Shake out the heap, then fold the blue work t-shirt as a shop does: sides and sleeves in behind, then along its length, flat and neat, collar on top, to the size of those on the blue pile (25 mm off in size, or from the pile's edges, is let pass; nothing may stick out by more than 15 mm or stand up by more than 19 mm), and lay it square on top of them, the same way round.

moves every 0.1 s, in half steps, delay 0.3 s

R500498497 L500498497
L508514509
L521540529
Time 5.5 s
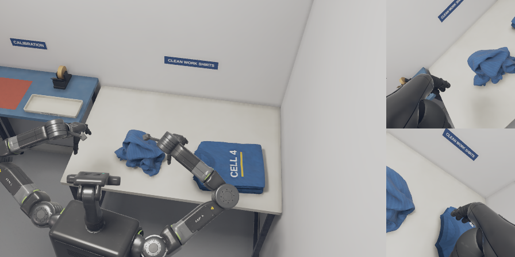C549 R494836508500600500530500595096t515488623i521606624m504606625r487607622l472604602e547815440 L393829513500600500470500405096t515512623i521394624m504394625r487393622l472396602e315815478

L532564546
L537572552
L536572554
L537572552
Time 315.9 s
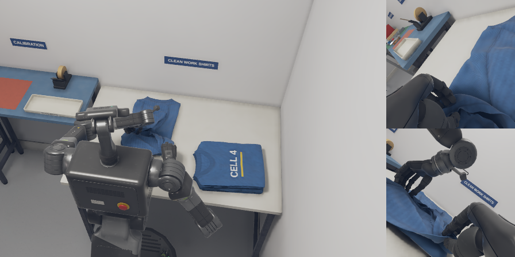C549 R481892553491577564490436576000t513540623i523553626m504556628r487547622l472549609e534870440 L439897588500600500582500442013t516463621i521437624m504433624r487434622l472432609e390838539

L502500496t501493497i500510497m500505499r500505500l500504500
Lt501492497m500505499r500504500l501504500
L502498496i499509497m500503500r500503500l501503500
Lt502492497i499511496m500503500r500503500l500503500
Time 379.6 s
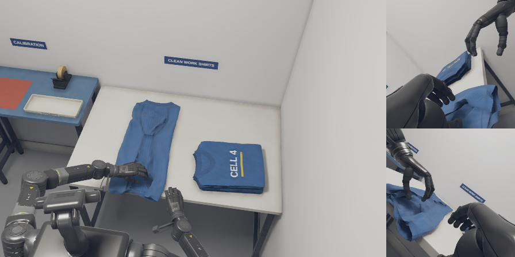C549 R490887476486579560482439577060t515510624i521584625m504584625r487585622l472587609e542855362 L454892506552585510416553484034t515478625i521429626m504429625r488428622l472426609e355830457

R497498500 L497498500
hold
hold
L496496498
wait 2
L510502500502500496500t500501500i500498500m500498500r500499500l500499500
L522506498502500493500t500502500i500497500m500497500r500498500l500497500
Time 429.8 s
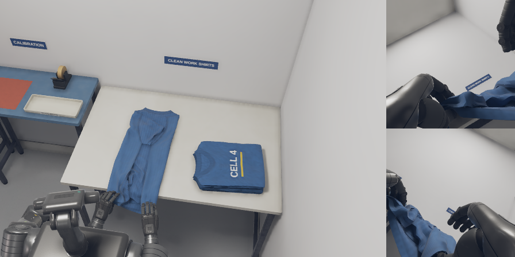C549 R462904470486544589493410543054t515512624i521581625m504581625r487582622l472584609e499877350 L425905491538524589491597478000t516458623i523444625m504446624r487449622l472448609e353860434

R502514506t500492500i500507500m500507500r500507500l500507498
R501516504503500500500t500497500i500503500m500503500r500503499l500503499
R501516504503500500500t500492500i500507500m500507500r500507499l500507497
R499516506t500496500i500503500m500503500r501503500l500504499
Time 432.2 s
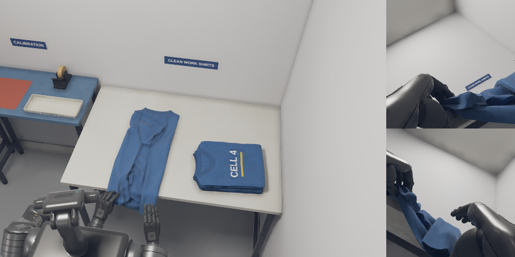C549 R463918475485514598499401514096t515488623i521606624m504606625r488606622l472603603e491880376 L425905491538524589491597478000t516458623i523444625m504446624r487449622l472448609e353860434

R504498533
R504498533
R504498533
R502498534499500498500
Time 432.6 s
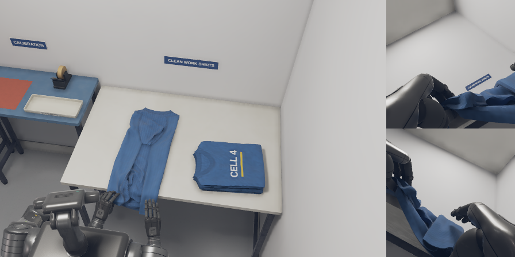C549 R464918481484514598499401514096t515488623i521606624m504606625r488606622l472603603e489879383 L425905491538524589491597478000t516458623i523444625m504446624r487449622l472448609e353860434

R502500532
R502498534
R502498532t500502501i500498501m500498500r500498500l499500500
R504496520
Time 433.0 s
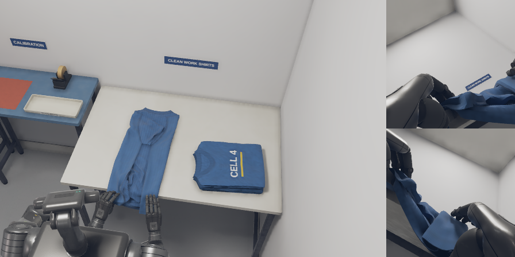C549 R464918488484515598498401515096t515488623i521606624m504606625r488606622l472603603e488878389 L425905491538524589491597478000t516458623i523444625m504446624r487449622l472448609e353860434

R502494506500502500500t500504501m500496500r500497500l500499501
R502494496501502502500t500504502i500497501m500498501r500494500l500498501
R501492494t500514503i500493502m500495501r500493500l500497502
R499490496503500500500t501524504i499487503m500492501
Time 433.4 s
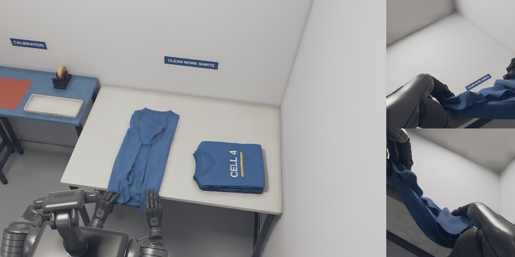C549 R465917493484515598498401515096t515490624i521604625m504605625r488605622l472601604e485876397 L425905491538524589491597478000t516458623i523444625m504446624r487449622l472448609e353860434

R500490497503500500500t501532502i499483503m500490500
R501492494503500500500t501526500m500492500r500498500l500499500
R502494493503500500500i500490501r500498500
R502496493t501513496i500483499m500488500r500496500l500499501
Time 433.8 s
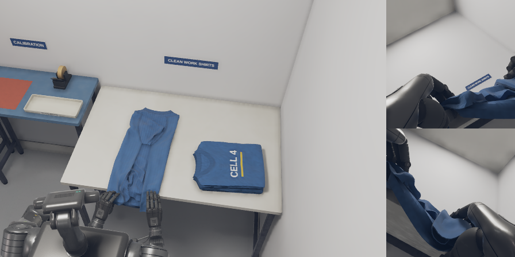C549 R465916492485513598499401513074t515508627i521595627m504599626r488599621l472597606e486877394 L425905491538524589491597478000t516458623i523444625m504446624r487449622l472448609e353860434

R502496496502500499500t501517492i500474495m500478498r500494500l500498501
R501494494t500506495i500482496m500483498
R501496492t499488500i500491497m500492499r500491500l499495502
R501498489t498468503i500507499m500506500r500495500l500496501
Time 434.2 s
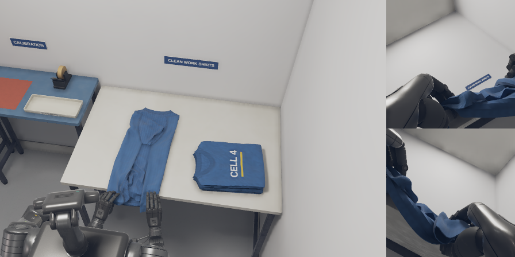C549 R465914491485511598499401511038t516533625i521585629m504588626r488595621l473595607e487877393 L425905491538524589491597478000t516458623i523444625m504446624r487449622l472448609e353860434

R502494490497500500500t499482502i500499499m500496500r500486500l500491502
R501488492t499487501i500504500m501500500r500495500l500496500
R500486490t500495500m501500500r500498500e520502476
R500484490498500501500t500493500i500505500m500505500r500505500l500502499e519502479
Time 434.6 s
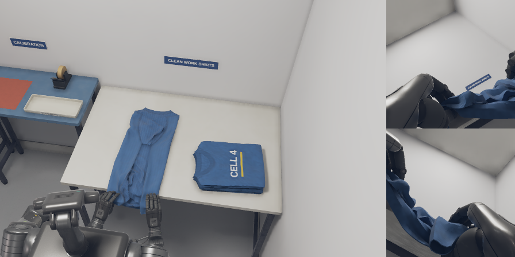C549 R464912490485511598499401511047t515519624i521580626m504582625r488587621l472589609e488878389 L425905491538524589491597478000t516458623i523444625m504446624r487449622l472448609e353860434

R500486490t500498500i500501500m500502500r500501500l500499500e516502479
R499488493497500500500e512502477
R498488491t500504500i500497500m500497500r500497500l500496500e511502478
R499488493497500500500t500504500i500499500m500499500r500494500l500494500e511502478
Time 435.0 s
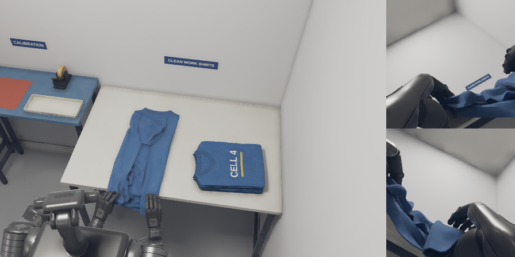C549 R464910488485512598499401511055t515512624i521582626m504582625r488583622l472586609e492879385 L425905491538524589491597478000t516458623i523444625m504446624r487449622l472448609e353860434

R499488493497500500500t500511499i500495499m500497499r500494500e509502480
R499490493494500499500t500503500i500496500m500496500r500497500l500498500e509502480
R499490493t500506500i500496500m500497500r500496500l500497500e509500480
R501488494497500500500t500499500r500498500e508500481
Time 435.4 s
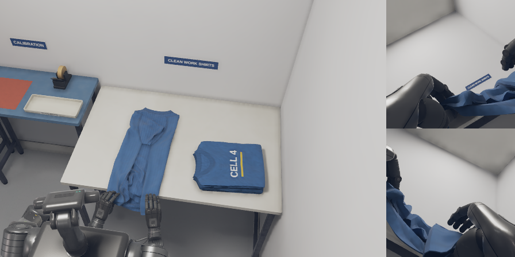C549 R464908487485514598498401514052t515514624i521581625m504581625r488579622l472580609e494879380 L425905491538524589491597478000t516458623i523444625m504446624r487449622l472448609e353860434

R501490494497500500500t500501500r500497500l500497500
Rt501510498i500494499m500496499r500496500l500496500
R499496498t500500501i500498500m500498500r499500500l501500500
Rt500503500i500498500r500498500l500498500
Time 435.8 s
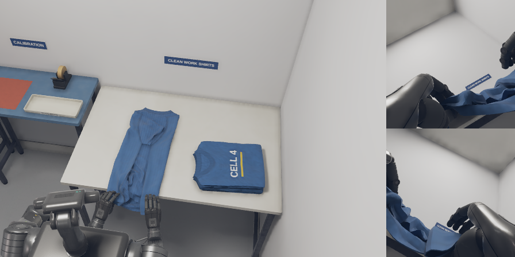C549 R464906485485516598498401516043t515519624i521576625m504578625r488575622l472577609e496879377 L425905491538524589491597478000t516458623i523444625m504446624r487449622l472448609e353860434

Rt499495501i500502501m500499501r500502500l500502500
hold
hold
hold
R499498498
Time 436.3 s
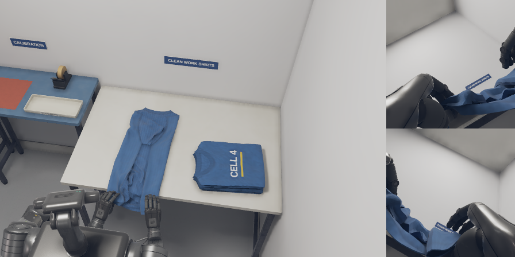C549 R464906485485517597498401517038t515521624i521574626m504575625r488574622l472576609e496880375 L425905491538524589491597478000t516458623i523444625m504446624r487449622l472448609e353860434

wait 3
R502498499t500502500i500497500m500497500r500498500l500498500
R502498499497500500500t500506499i500496499m500498499r500493500l500493500
Rt500503500i500497500m500498500r500498500l500498500
R500498500497498500500t500503500i500497500m500499500r500495500l500495500
R500498500497498500500t501511498i500493499m500496499r500496500l500496500
R500496500496500498500t500503500i500496500m500496500r500495500l500495500
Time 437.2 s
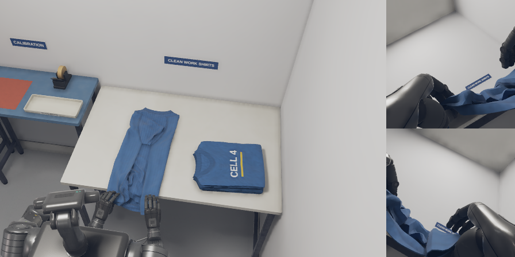C549 R464906485485517597498401517038t515520624i521573626m504573626r488574622l472576609e496880375 L425905491538524589491597478000t516458623i523444625m504446624r487449622l472448609e353860434

Rt500503500i500495500m500495500r500497500l500497500
R502498499497500500500t499500501i500497500r500496500l500496500
R502498499t500502500i500496500m500495500
R502498499497500500500t500503500i500495500m500495500r500495500l500495500
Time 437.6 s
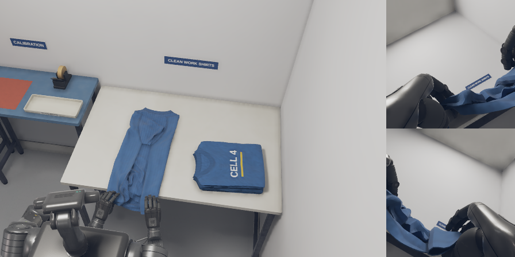C549 R464906485484519597498402519025t516528623i521567625m504570625r488567622l472569609e497880374 L425905491538524589491597478000t516458623i523444625m504446624r487449622l472448609e353860434

R500498500t500504500m500495500
R500498500496500498500i500495500m500495500r500495500l500495500
Rt500503500m500495500
Rt500504500i500495500m500495500r500495500l500495500
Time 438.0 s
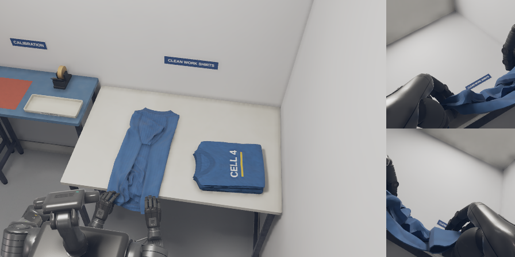C549 R464905485485521597497402521018t515530624i521562625m504564625r488562622l472564609e497879373 L425905491538524589491597478000t516458623i523444625m504446624r487449622l472448609e353860434

R502498499497500500500t500504500i500495500m500495500r500495500l500495500
Rt500504500i500495500m500495500r500495500l500495500
Rt500504500i500494500m500495500r500494500l500495500
Rt500505500i500494499m500495500r500494500l500495500
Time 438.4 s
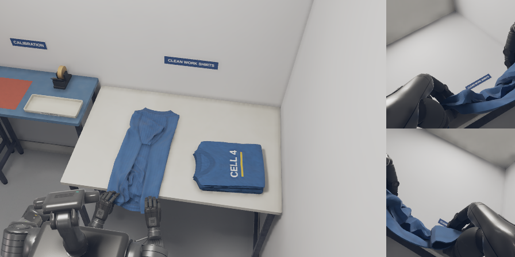C549 R464905485485523596496403523009t515534624i521557625m504558625r488557622l472559609e498879372 L425905491538524589491597478000t516458623i523444625m504446624r487449622l472448609e353860434

Rt500506500i500493499m500494500r500495500l501495500
Rt500503499m500493499
Rt501516495i499491497m500495497
Rt502529489i498485494m500492495
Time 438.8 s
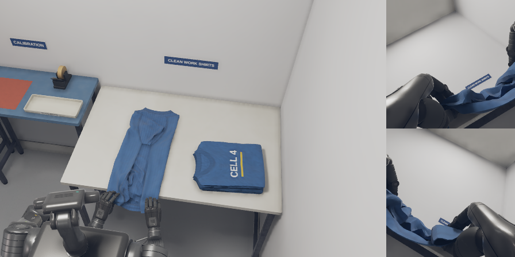C549 R464905484485524596496403524003t515535625i521552626m504553626r487550622l472552609e498879371 L425905491538524589491597478000t516458623i523444625m504446624r487449622l472448609e353860434

Rt504538483i498481491m501490494
hold
R500498500
hold
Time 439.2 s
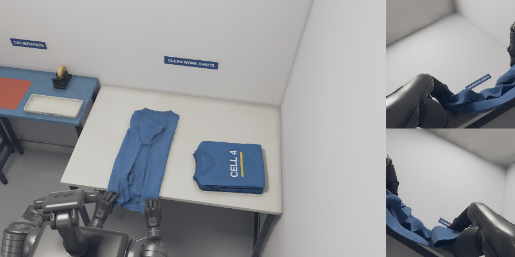C549 R464905485485524596496403524001t515535625i519551626m504551626r487548622l473549609e498879371 L425905491538524589491597478000t516458623i523444625m504446624r487449622l472448609e353860434

hold
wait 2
R500498500e485502494
Re467506485
Re455508482
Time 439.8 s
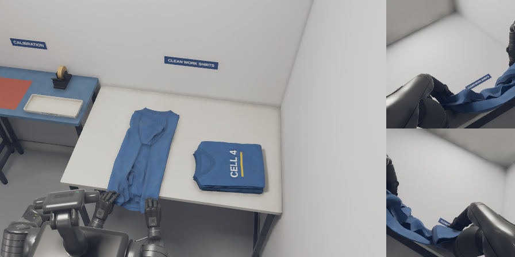C549 R464905485485524596496403524000t516536625i521552626m506552627r487548622l473549609e498879371 L425905491538524589491597478000t516458623i523444625m504446624r487449622l472448609e353860434

R500500500e452506482
Re450504486
Re450502489
R502496496498500501500e459502484 L501496494497500500500
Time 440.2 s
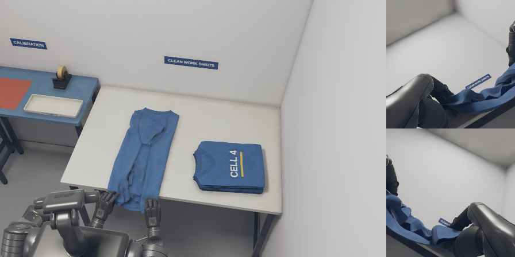C549 R464905485485524596496403524000t516536625i521552626m506552627r487548622l473549609e493880369 L425905491538524589491597478000t516458623i523444625m504446624r487449622l472448609e353860434

R501488486494500505500e473500470 L499488483493500495500
R504480476492502509500 L499480473489500493500
R503476472490502510500 L498474466487498490500
R503476469490502510500 L498474466487498493500
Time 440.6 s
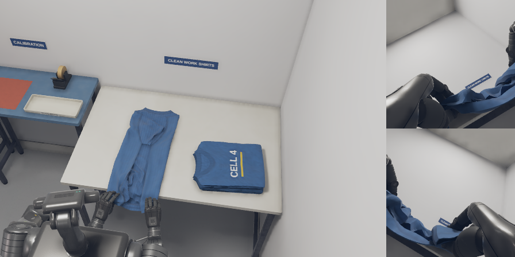C549 R464905484485525596497403525000t516536625i521552626m506552627r487548622l473549609e484881367 L425905490538524589491597477000t516458623i523444625m504446624r487449622l472448609e353860434

R501478466488500507500 L497478464486500496500
R498480463488500504500 L497480464487500500500
R495482463487500503500 L495482463487500503500
R495482463488500502500 L497482461487500503500
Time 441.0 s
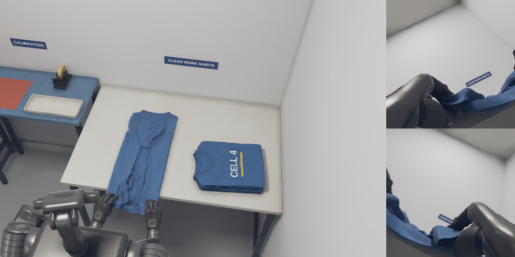C549 R465901479484530594503405531000t516536625i521551626m506552627r487548622l473549609e483880358 L424901484539530587496595469000t516458623i523444625m504446624r487449622l472448609e347859434

R495482463487500500500 L495484463488500502500e476488499
R495482463487500500500 L497484461487500500500
R495484463486500501500 L495482463487500500500
R499478470486500501500 L497476471486500501500
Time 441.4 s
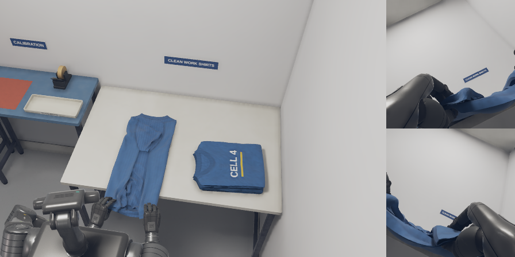C549 R464898471483538591505408539000t516536625i521551626m506552627r487548622l473549609e482878348 L423898476538538584495592461000t516458623i523444625m504446624r487449622l472448609e341857433

R500466487481500502500 L498466488481500502500
R501454507477500503500 L502454509477500503500
R501448517474500503500 L502448519474500503500i497517493e470458520
R502446519473500504500 L502446519473502504500e472456523
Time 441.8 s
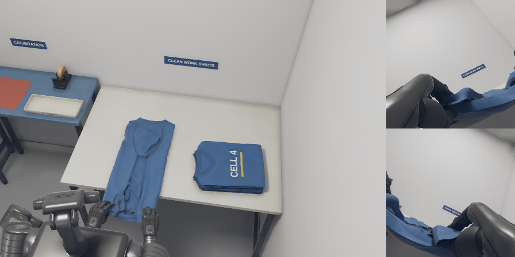C549 R463894465483546587505412547000t515536626i521551626m506552627r487548622l473549609e482875339 L422894470538546580495588453000t516458623i523444625m504446624r487449622l472448609e337855432

R504446517474500503500 L504446517474502503500e476458522
R504448517474500503500 L503446516474500503500i499518493e478460518
R504448517474500503500 L503446516474500503500t504475488e482458519
R502448519473500504500e499516547 L504448520473500504500r500501500l500501500
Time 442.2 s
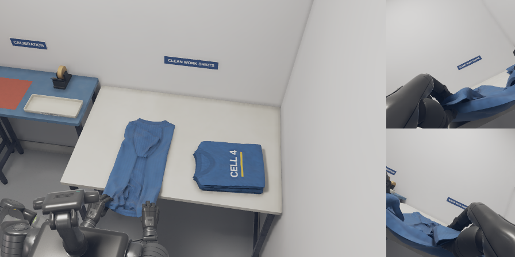C549 R463885467482560578507422562000t515536626i521551626m506551627r487548622l473549609e482875338 L422885472537560571492578438000t514457622i520444625m504446624r487449622l472448609e332848435

R505450525470500504500e513520567 L503452526470500504500
R504452530470500504500e526520587 L505452532470500504500t504474487m501507497
R506456533468500502500e535518603 L505454535470500504500i499518492
R506458533468500502500e541512614 L506454533470500504500
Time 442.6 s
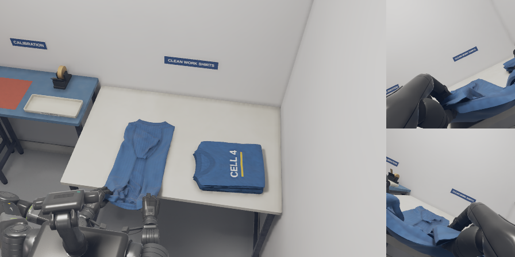C549 R463877469480570568509432573000t515536626i521551626m506551627r487548622l473549609e481877344 L423877474536570561491568427000t514457623i521444626m504446624r487450622l472448609e328840439

R506456533467500504500e542504625 L505454532467500504500
R506454533467500504500e543492630 L505454532467500504500m500508496r500501500
R505456532467500504500e543482632 L504456533468500505500i495517493l500501500
R505456532467500504500e542470631 L504456533468500505500
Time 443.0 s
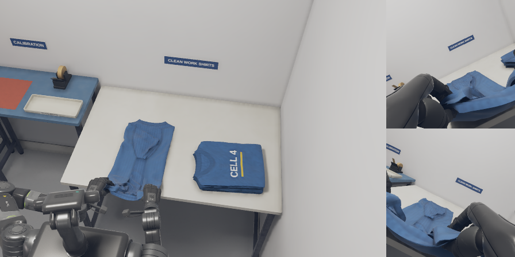C549 R464868475478583551510450586000t515536626i521551626m506551627r487548622l473549609e487881362 L424868480534583544489550414000t515456622i525445626m505446625r487450622l472449609e327830444

R505458532468500502500e540462625 L504456533468500505500
R504460527473500501500e533460607 L504460527474500503500
R504476515483500501500e519472565 L504474515483500501500
hold
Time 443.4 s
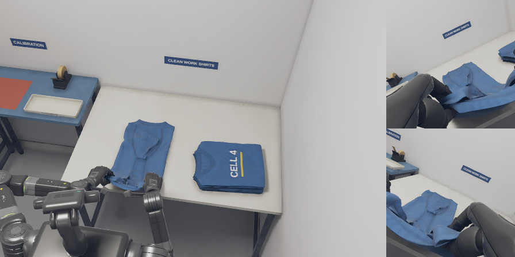C549 R465860481476592532512470595000t515536626i521551626m506551627r487548622l473549609e495878386 L424860486531592525488530405000t515456622i524445626m504446625r487451622l472449609e327819448

R500496497
hold
hold
hold
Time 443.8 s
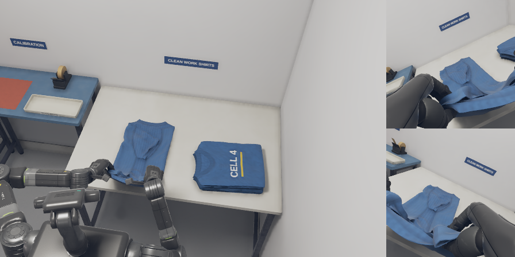C549 R465856484475594523512480597000t515536626i521551626m506551627r487548622l473549609e499872400 L425856489530594516487520403000t514456622i524445626m504446625r487451622l472449609e328813451

hold
L500498497
hold
hold
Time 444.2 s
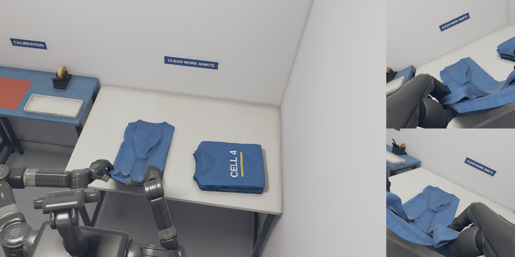C549 R465856484475594523512479597000t515536626i521551626m506551627r487548622l473549609e499872400 L425856489530594516487520403000t514456622i524445626m504446625r487451622l472449609e328813451

L500498497
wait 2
R499502498491500502500e511492514 L500500497493500501500
R497504500481500502500e522480531 L500504500483500504500
R497506503474500503500e530470543 L501506502475500505500
R495508504473500504500e528468544 L501506502473500504500
R495510504473500504500e517472540 L500506500473500504500
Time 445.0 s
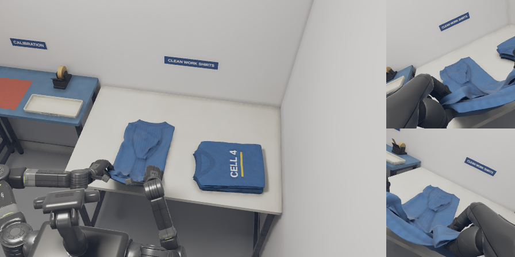C549 R465856484475594522512481597000t515536626i521551626m506551627r487548622l473549609e499872401 L425856488530594515487519403000t514456622i524445626m504446625r487451622l472449609e328813451

R495508504473500504500e512474537 L499506498473500504500
R496504501480500504500e507480528 L499504498481500502500
hold
hold
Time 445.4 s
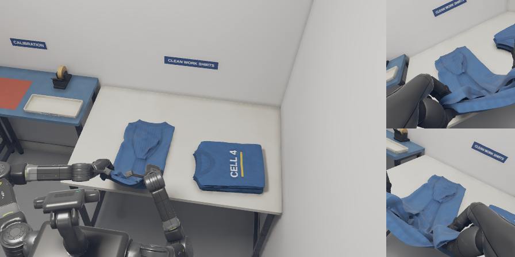C549 R464858484473596505512498599000t515536626i521551626m506551627r487548622l473549609e505867409 L424858488527596498487502401000t514456622i524445626m504446625r487451622l472449609e329810452

hold
hold
hold
hold
